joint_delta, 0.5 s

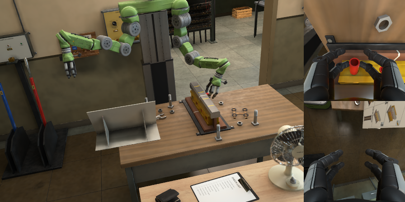R joints 60 39 71 9 72 -149 6, 405 -660 397, 21 0 -98, 98 1 21, 54, tips 18 -35 147, 18 35 147, -18 35 147, -18 -35 147. L joints 30 -8 41 67 81 -146 -146, 431 290 64, -1 -42 -91, 100 -3 0, 44, tips 19 30 146, 18 -30 146, -18 -18 144, -18 19 145. Torso joints 777. Base. Camera 2231 -338 1099, -87 9 -48, 17 98 -12

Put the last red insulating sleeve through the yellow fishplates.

R500500500500500500500499t500500500i500500500m500500500r500500500 L476487505519486506504499t500500501i500500500m500517493r500481492 B500500500
